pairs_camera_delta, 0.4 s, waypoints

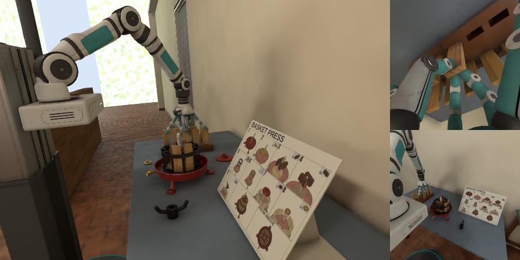R -50 0 1330, 7 96 25, -18 -24 95, 10, tips 0 -13 146, 108 -35 134, 7 11 146, -8 11 146, -106 -34 136. Base. Camera 470, -7 -96 -26

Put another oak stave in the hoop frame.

position x=-9 y=-79 z=-27 rotation rx=+0.1 ry=+1.0 rz=+0.2 grip=-10 thumb thumb_x=+0 thumb_y=+12 thumb_z=-7 index index_x=-9 index_y=+3 index_z=+7 middle middle_x=-4 middle_y=-8 middle_z=-5 ring ring_x=+6 ring_y=-9 ring_z=-6 little little_x=+5 little_y=+2 little_z=+4 | base forward=+0 left=+0 turn_left=+0.0
